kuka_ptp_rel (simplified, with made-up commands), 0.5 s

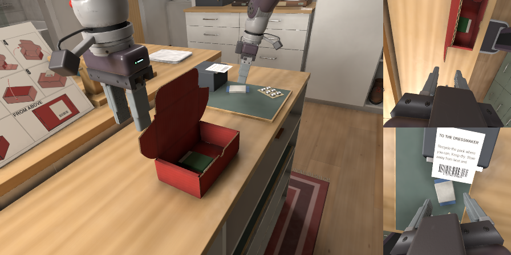R joints 29 58 13 66 14 36 -60, 528 -416 69, 20 7 -98, 35 -94 1, 78. L joints -3 42 0 90 4 49 -92, 502 157 199, 1 -5 -100, -100 4 -1, 40. Torso joints 728. Base. Camera 206 411 407, 48 -70 -53, -85 -52 -7

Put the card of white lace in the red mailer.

R: PTP_REL {A1 -0.37, A2 5.09, A3 0.41, A4 -3.34, A5 0.85, A6 -2.09, A7 -1.13}
R: GRIP(72.0)
L: PTP_REL {A1 0.01, A2 -0.10, A3 0.04, A4 0.14, A5 0.01, A6 -0.10, A7 -0.03}
